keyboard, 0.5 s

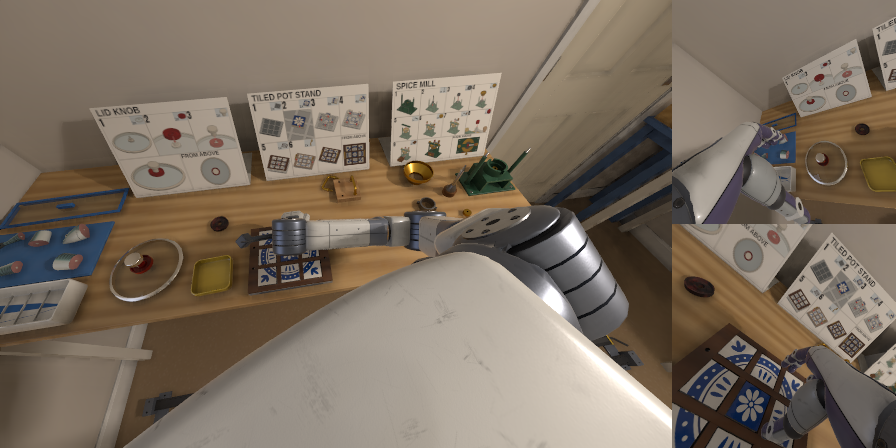R -127 591 331, 0 100 1, -16 -1 99, 84, tips 15 -3 124, 24 97 125, 6 97 125, -10 40 66, -21 39 59. L -496 213 159, 0 100 0, 57 0 -82, 96, tips 15 12 123, 21 -106 124, 4 -106 125, -13 -107 122, -28 -104 102. Base. Head -35 57. Camera 661, 0 84 54, 100 0 0

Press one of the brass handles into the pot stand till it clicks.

R> d73 r7 w94 k1 l1
